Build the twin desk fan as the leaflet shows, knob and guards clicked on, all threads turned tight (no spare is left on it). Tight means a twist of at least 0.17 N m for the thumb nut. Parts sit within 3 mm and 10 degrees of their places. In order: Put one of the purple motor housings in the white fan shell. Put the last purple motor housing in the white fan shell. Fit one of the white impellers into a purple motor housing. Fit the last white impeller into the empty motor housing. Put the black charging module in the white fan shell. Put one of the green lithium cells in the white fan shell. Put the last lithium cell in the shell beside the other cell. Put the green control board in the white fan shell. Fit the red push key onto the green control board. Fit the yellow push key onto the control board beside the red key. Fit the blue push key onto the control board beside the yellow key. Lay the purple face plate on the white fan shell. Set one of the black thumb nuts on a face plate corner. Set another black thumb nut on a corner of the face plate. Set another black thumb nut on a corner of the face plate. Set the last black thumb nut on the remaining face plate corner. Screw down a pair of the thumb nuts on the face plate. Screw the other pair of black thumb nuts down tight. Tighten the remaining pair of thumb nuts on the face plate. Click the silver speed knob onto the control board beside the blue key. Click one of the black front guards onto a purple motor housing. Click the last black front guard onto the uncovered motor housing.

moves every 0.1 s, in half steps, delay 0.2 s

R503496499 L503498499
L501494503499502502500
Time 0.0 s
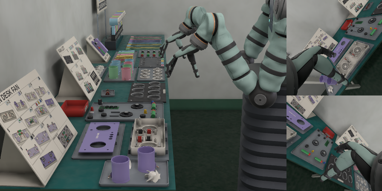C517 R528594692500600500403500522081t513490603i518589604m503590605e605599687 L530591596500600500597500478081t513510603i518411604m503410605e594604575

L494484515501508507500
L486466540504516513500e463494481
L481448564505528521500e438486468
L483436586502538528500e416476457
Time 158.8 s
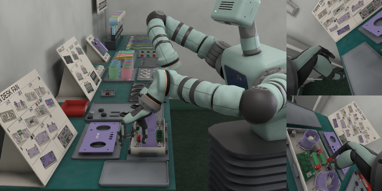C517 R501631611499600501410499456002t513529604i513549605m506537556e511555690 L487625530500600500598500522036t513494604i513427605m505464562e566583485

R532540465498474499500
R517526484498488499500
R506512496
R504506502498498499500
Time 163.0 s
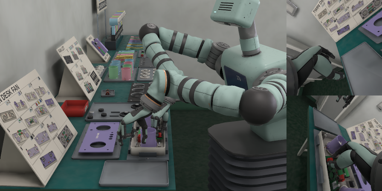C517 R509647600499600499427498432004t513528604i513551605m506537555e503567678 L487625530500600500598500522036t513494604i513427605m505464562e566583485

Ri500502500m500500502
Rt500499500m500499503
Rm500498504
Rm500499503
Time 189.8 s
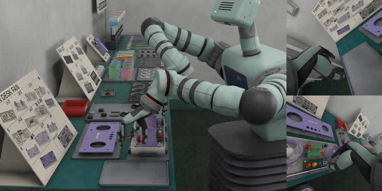C517 R511630611503600498433503574009t512524604i513554606m505536561e506559659 L487625530500600500598500522036t513494604i513427605m505464562e566583485

B494507464
B491510450
B489512443
B489512443
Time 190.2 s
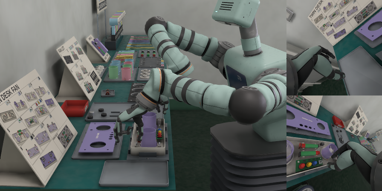C517 R513630619503600498440503580009t512524604i513554606m505536562e514559667 L482626541500600500599500512036t513494604i513427605m505464562e556583488

B491510450
B494507464
B497503482
hold
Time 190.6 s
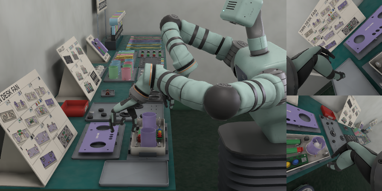C517 R520630630502600497452503588009t512524604i513554606m505536562e527559678 L478625557500600500600500497036t513494604i513427605m505464562e543583495

hold
hold
hold
hold
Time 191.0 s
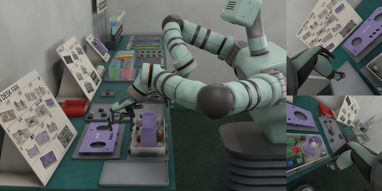C517 R520631631502600497453503588009t512524604i513554606m505536562e528559679 L477626559500600500600500497036t513494604i513427605m505464562e542583495

hold
hold
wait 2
R488494505499494502500t500497500i500503500 L489510508502500501500
R469490511497486501500t500491500i500509500 L471526517506500501500
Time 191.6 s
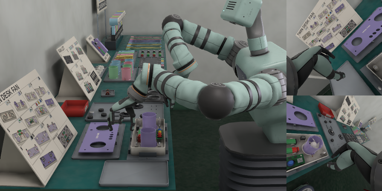C517 R520630631502600497453503588009t512524604i513554606m505536562e528559678 L477625558500600500600500497036t513494604i513427605m505464562e542583495

R443492520495474502500t500486500i500514500 L444544530512500499500
R419496526492462503500t500484500i500516500 L422558539516500499500
R401498530491452504500 L416566540517498502500
R391500534492448507500 L425562538516498504500
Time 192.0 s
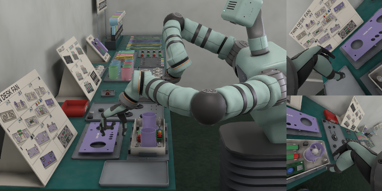C517 R508630634502600494437506578028t512512605i513568606m505536563e530558687 L465635564502600508600499497036t513494604i513427605m505464562e535591501

R390512536492448507500 L451548526512500504500
R390524536491446509500 L477534515507500504500
R389536533490446511500 L493516505
R389544533490448511500
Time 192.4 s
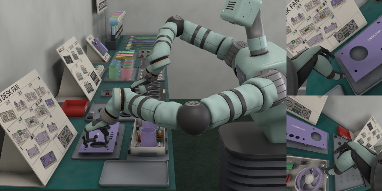C517 R484633641502599490412507547037t512505605i513573606m505536563e532564700 L453647570501599517600500497036t513494604i513427605m505464562e530600509

R396550532492452512500
R408550530492456512500 L502496501500500500500
R433538522493468510500
R460524513495482509500
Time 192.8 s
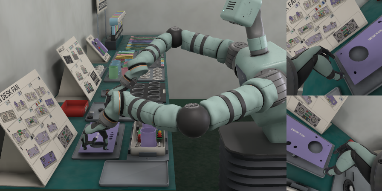C517 R461644647501599485401503512037t512505605i513573606m505536563e532578706 L453647570500599517600500497036t513494604i513427605m505464562e530601509

R483510507497492505500
hold
R503498499
hold
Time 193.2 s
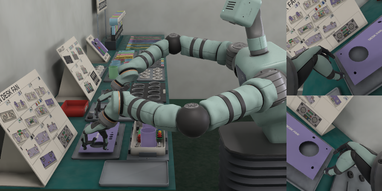C517 R455647649500598483400500503037t512505605i513573606m505536563e531582706 L453647571500599517600500497036t513494604i513427605m505464562e530601509

hold
hold
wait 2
L503496504
hold
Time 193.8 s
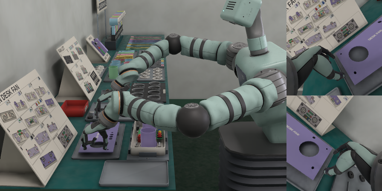C517 R455647649499598483400500503037t512505605i513573606m505536563e531583706 L453647570500599517600500497036t513494604i513427605m505464562e530601509

hold
hold
R503498499500498500500
R502500496 L502500501
R502510496 L502510501
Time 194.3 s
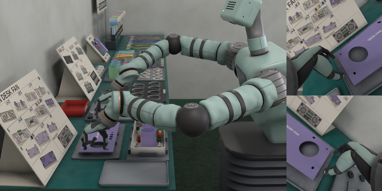C517 R455647649500598482400500503037t512505605i513573606m505536563e531583706 L453647571500599517600500497036t513494604i513427605m505464562e530601510

R503520499 L504520502
R503522499 L502520501
R503516499 L502516501
R504508497 L503508504
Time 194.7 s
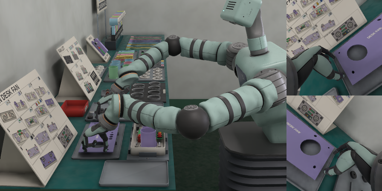C517 R455652649500598482400500502037t512505605i513573606m505536563e530585705 L453651571500599517600500497036t513494604i513427605m505464562e530603510

R503500495 L504500506
R504498493 L503496508
R504496493 L503496508
Rt501500500
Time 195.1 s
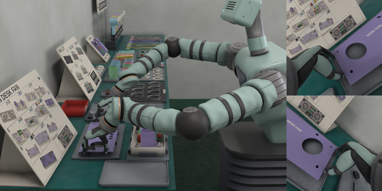C517 R455653648500598483400500502037t512505604i513573606m505536563e530586705 L453653572500599517600500497036t513494604i513427605m505464562e530604511

Li500500501
Rt502500500i501500499 Lt501501501
Rt502501500
R501494498t502502500i501500500m500500499 L503494504t502501500
R502480496i501499500 L504480502i501499500
R504460497 L504458502t502500500m500500499
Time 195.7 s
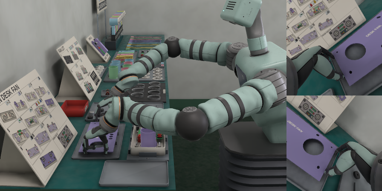C517 R455653647500598483400500503037t511506604i512573605m505536562e530586704 L453653572500599517600500497037t511495605i512427606m505464562e529604511

R510432498t502500500 L510432503
R521414498 L521414504i501500500
R547416495 L547416501m500500499
R574430495 L574432500e522456466
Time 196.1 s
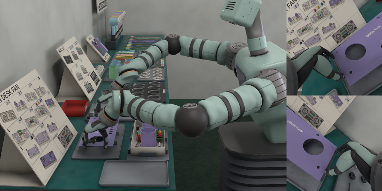C517 R455645647500598483400500503036t511506604i512573605m505536562e531581706 L453645573500599517600500498037t511494605i512426606m505464562e529600510

R589456494500500500500 L588458500e529464461
R595480495 L593482498
R595494495 L593494498
R595498495 L594498501
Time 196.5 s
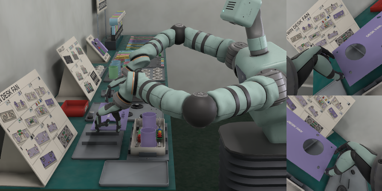C517 R469632647499598483400499503036t511506604i512573605m505536562e538572712 L467632572499599517600501498037t511494605i512427606m505464561e534591502

R595500495501500498500 L594502501
R592506495 L590506499501502498500
R574516495 L574516500
R551524497499500497500 L552524500
